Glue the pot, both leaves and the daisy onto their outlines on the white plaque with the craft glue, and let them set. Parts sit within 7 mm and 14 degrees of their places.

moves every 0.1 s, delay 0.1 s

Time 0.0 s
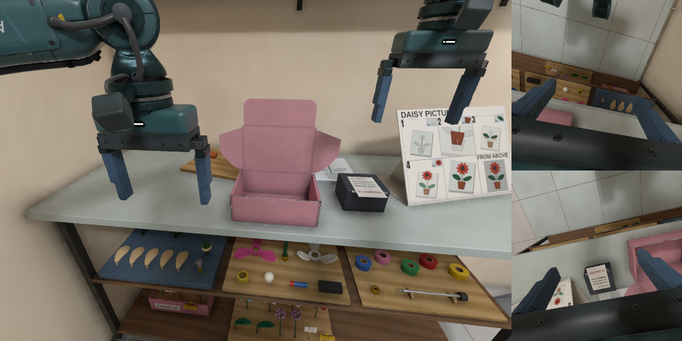C527 R572523347500600499400500510110e590490278 L471545321501600499400501510110e405501289 E506527

hold
R500499500 L500499500
R500495500e500495500 L500495500e500495500
R500490500e500489500 L500490500e500489500
R500485500e500484500 L500485500e500484500
R500481500e500481500 L500481500e500481500
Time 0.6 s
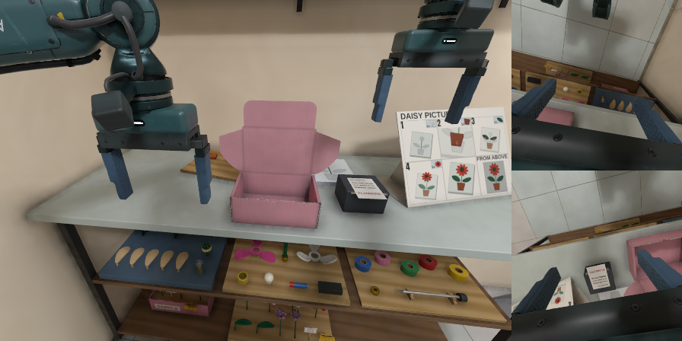C527 R572523347500600499400500510110e590489278 L471545321501600499400501510110e405500289 E506527

R500476500e499479501 L500476500e500479500
R500472500e497478501 L500472500e501477500
R500476500e498479501 L500476500e501478500
R500479500e500479500 L500479500e500479500
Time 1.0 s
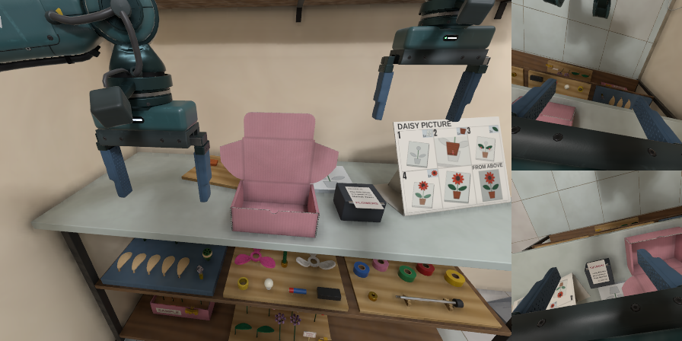C527 R572521347500600499400500510110e589489279 L471543321501600499400501509110e405500289 E506527

R500480500e501479500 L500480500e500479500
R500479500e500479500 L500479500e500479500
R500480500e500479500 L500480500e500479500
R500479500e500479500 L500479500e500479500
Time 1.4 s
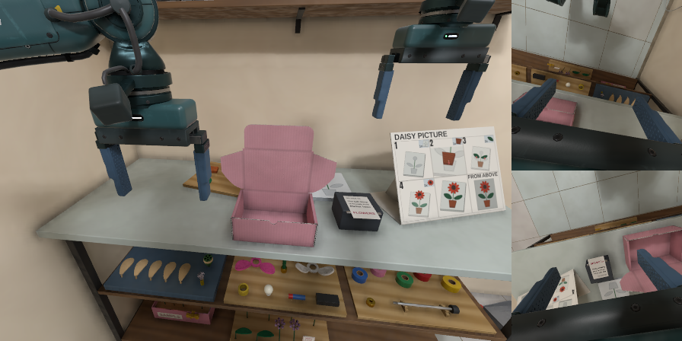C527 R572521347500600499400500510110e590489279 L471543321501600499400501510110e405500289 E506527

R500477500e500478500 L500478500e500478500
R500478500e500478500 L500479500e500478500
R500479500e500478500 L500479500e500478500
R500479500e500478500 L500478500e500478500
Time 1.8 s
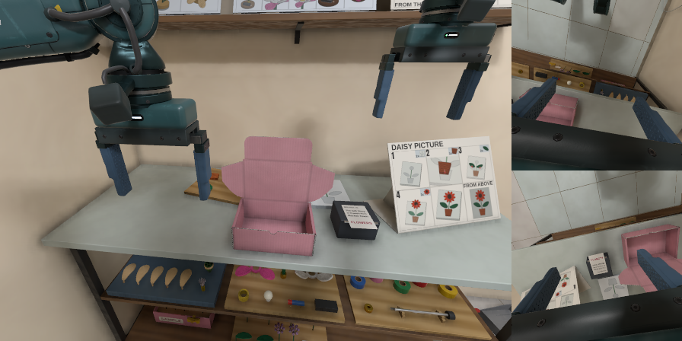C527 R572521347500600499400500510110e589489279 L471543321500600499400501510110e405500289 E506527

R500479500e500478500 L500479500e500479500
R500479500e500479500 L500479500e500479500
R500479500e500479500 L500479500e500479500
R500479500e500479500 L500478500e500479500
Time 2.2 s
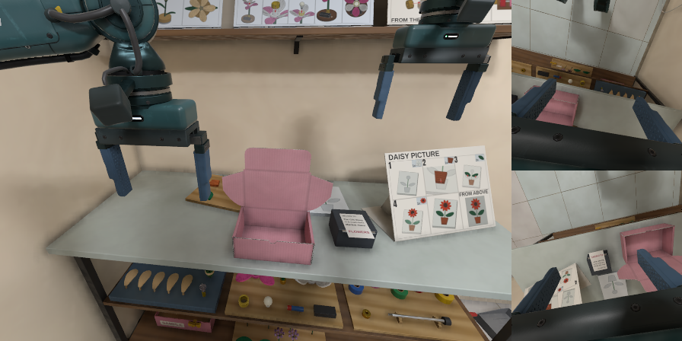C527 R572521347500600499400500510110e589489279 L471543321501600499400501510110e405500289 E506527

R500479500e500479500 L500479500e500479500
R500479500e500479500 L500480500e500479500
R500480500e500479500 L500480500e500479500
R500480500e500479500 L500480500e500479500
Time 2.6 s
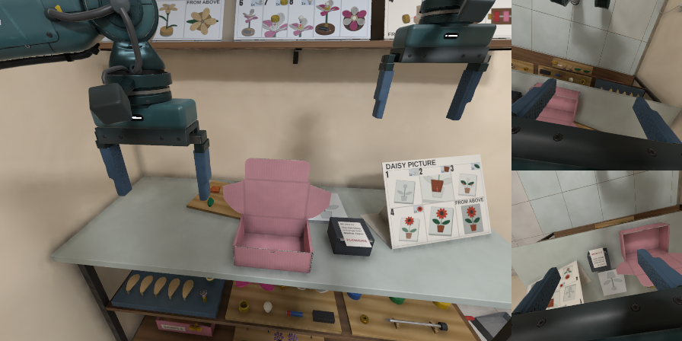C527 R572521347500600499400500510110e589489278 L471543321501600499400501510110e405500289 E506527

R500479500e500479500 L500479500e500479500
R500480500e501479500 L500480500e500479500
R500483500e503480499 L500483500e499480501
R500489500e503484499 L500489500e499485501
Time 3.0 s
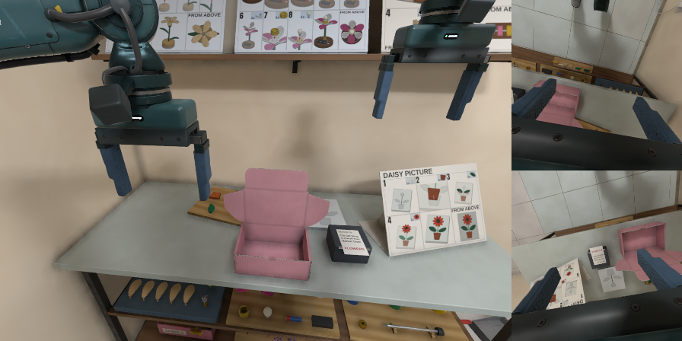C527 R572522347500600499400500510110e590489278 L471544321501600499400501510110e405500289 E506527

R500494500e502491499 L500494500e499492501
L500498500
hold
hold
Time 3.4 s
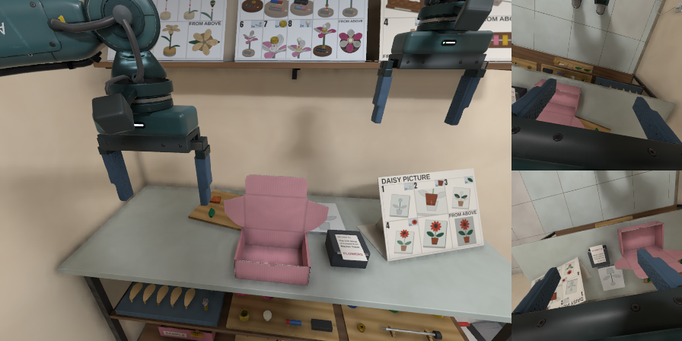C527 R572523347500600499400500510110e591490278 L471545321501600499400501510110e404501289 E506527

B502500504
B508499517
B516499535
B524499552
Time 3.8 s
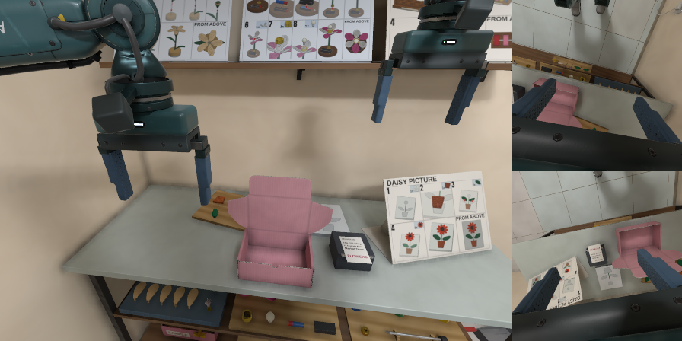C526 R572523347500600500400500510110e590490279 L471545321500600500400500510110e404501290 E506527

B529499562
B531499566
B529500561
B524500552
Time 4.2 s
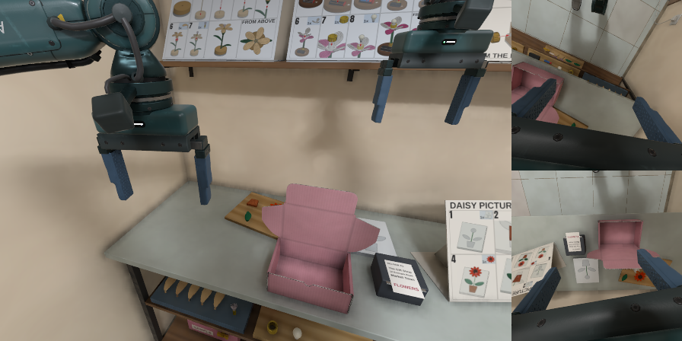C527 R572523347500600499400500510110e590490278 L471545321501600499400501510110e404501289 E506527

B517499538
B508499520
R501499498 B504499511
B508497519
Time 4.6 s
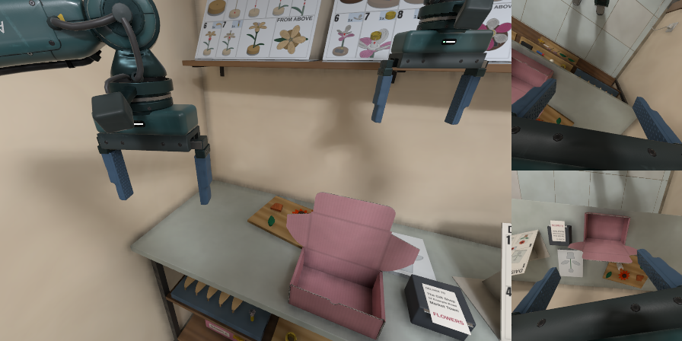C527 R572523347500600499400501510110e590490278 L471545321501600499400501510110e404501289 E506527

B517494538
B524492554
B528491563
B529490565
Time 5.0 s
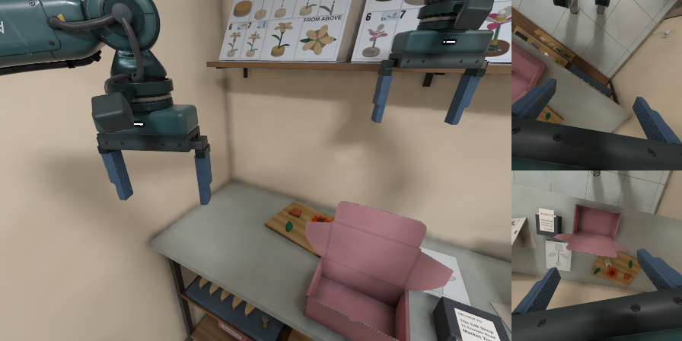C527 R572523347500600499400500510110e590490278 L471545321501600499400501510110e404501288 E506527

B527490561
B522492550
B515495535
B507498517
